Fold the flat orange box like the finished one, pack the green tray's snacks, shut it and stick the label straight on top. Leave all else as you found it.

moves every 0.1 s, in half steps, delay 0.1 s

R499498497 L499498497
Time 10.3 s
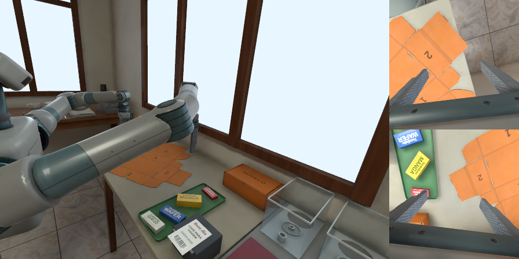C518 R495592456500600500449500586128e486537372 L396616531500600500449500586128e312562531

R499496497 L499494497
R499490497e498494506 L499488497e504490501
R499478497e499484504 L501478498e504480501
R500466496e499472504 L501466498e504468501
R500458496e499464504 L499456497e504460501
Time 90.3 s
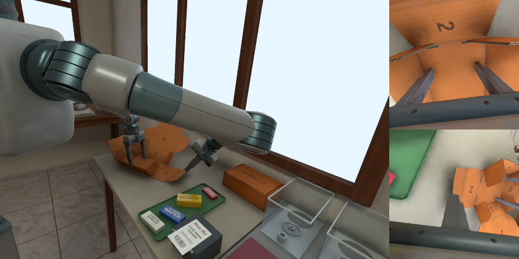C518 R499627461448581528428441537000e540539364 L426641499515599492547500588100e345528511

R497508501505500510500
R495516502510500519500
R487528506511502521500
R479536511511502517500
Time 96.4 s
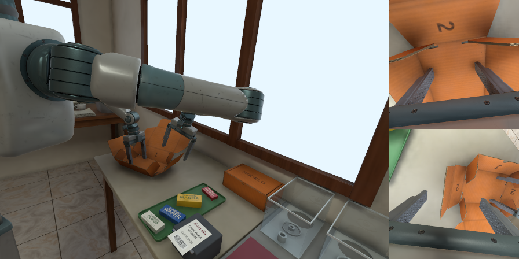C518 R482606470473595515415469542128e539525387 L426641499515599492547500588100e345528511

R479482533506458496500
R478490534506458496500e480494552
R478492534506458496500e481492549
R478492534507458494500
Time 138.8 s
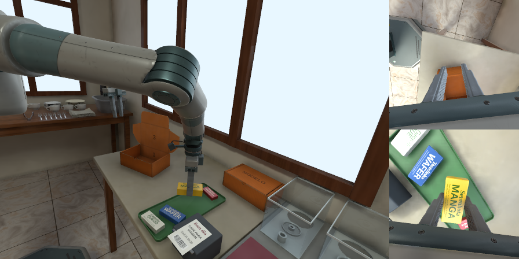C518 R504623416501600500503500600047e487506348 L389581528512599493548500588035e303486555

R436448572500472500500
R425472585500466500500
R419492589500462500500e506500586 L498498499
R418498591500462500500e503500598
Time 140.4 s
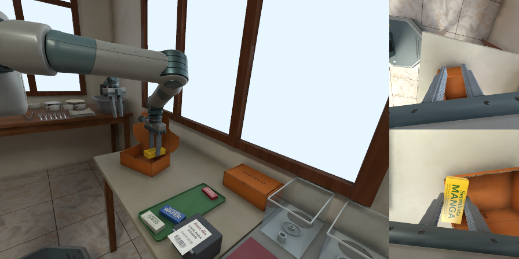C518 R454613476500600500428500569047e480504406 L389581528512599493548501588035e302487555

R426514581500466500500
R437526570500470500500e444532584
R457522546503480499500
hold
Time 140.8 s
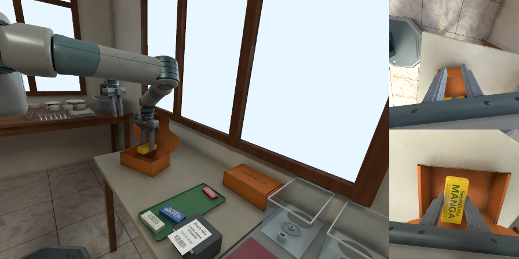C518 R441615491500600499415500552047e471508422 L388581529512599493548500588035e302486555

R495502502
R501498496502500501500
R501496496
hold
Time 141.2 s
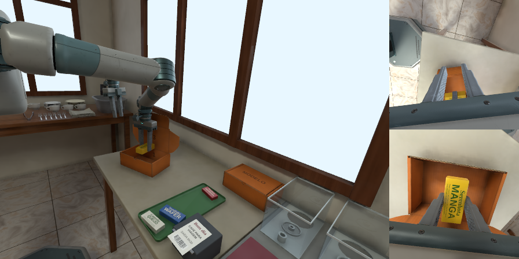C518 R439617494500600500412500548047e469509425 L389581528512599493548500588035e303486555

hold
hold
R501498496
hold
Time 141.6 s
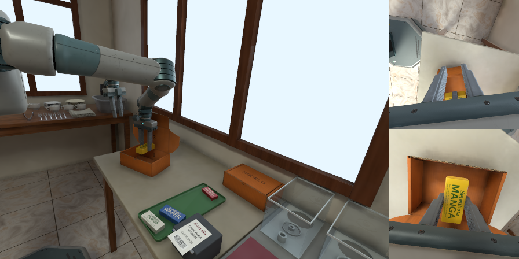C518 R438617494500600500412500548047e469509425 L389581529512599493548500588035e303486555

hold
hold
hold
R499536497
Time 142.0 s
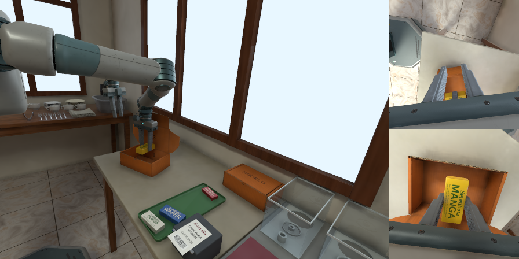C518 R439617494500600500412500548047e469509424 L389581529512599493548500588035e303486555

R499574497
R500598496
R501592498e475564514
R501576496
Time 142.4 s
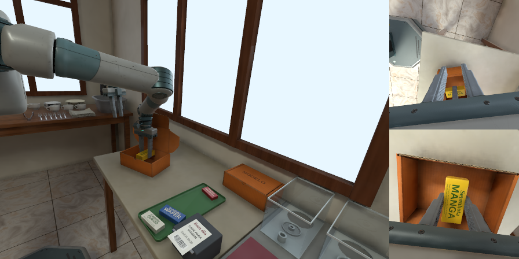C518 R439629494500600500412500548047e467517425 L389581529512599493548500588035e303486555

R499558497
R497534497
hold
hold
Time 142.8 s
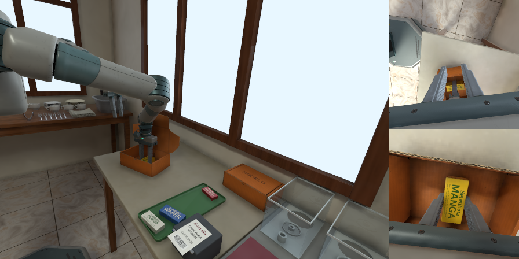C518 R439639494500600500412500548047e464524427 L389581529512599493548500588035e303486555

hold
R501498498500500500509
hold
R501496498
hold
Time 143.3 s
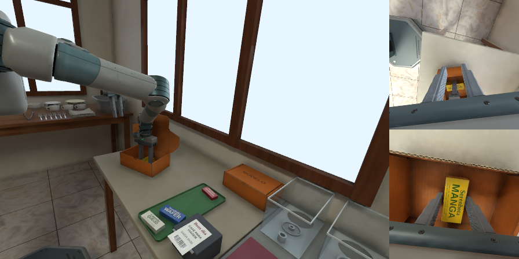C518 R439639494500600500412500548056e464525427 L389581529513599493548500588035e303486555

R501490496
R500456496
R499416497
R498386499e524424494
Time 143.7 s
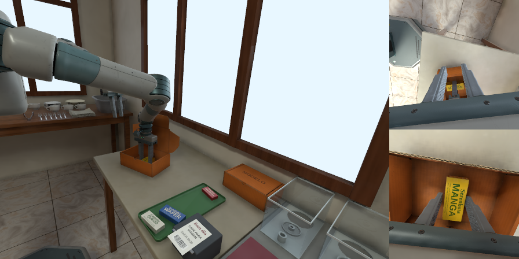C518 R439636493500600500412500548056e465523426 L389581529512599493548501588035e303486555

R500380494500498500500
R514400469500488500500
R528426442498476499500
R543458416497466501500
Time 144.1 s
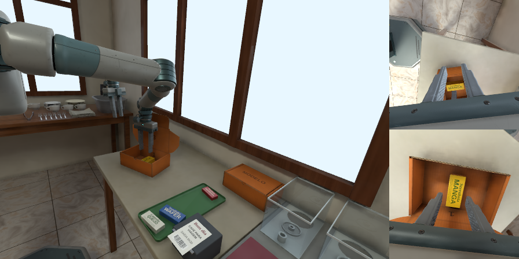C518 R440617491500600501411500545056e470510424 L388581529513599492548501588035e303486555

R549480401499460502500e549470418
R552496393499458502500
R552498393500456500500
R552498393498456499500
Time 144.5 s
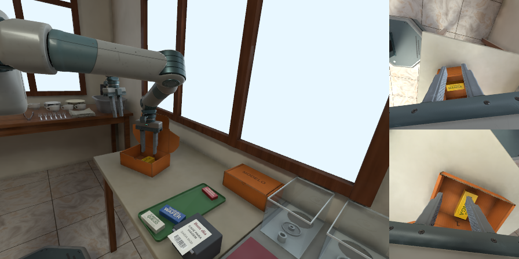C518 R448613475500600501403500522056e478503409 L389581528513599493548500588035e303486555

R552498392498454499500
R553498394500456500500e530482404
R553500394500456500500
R553498394500456500500
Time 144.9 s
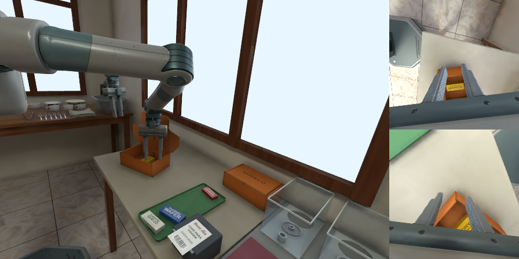C518 R458613456500600500400500495056e485501392 L389581528512599493548500588035e303486555

R552496393498456499500e516506384
R552498393498456499500e512512385
R552500393500456500500e506508383
R552502393500454500500e500512382
